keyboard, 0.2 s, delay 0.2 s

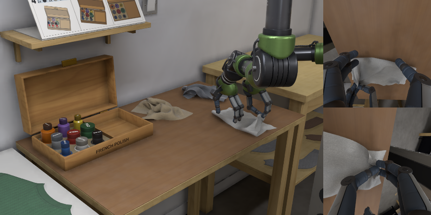R 403 656 1498, 31 90 -31, 74 -43 -51, 0, tips 0 -4 141, 12 6 143, -12 7 144. L 260 641 1463, 10 99 4, -59 2 80, 84, tips 0 51 146, 12 -50 146, -12 -50 147. Base. Camera 1527, 0 39 92, 100 -1 0

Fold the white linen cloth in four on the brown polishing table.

R> a1 r1 s1 k2 l2
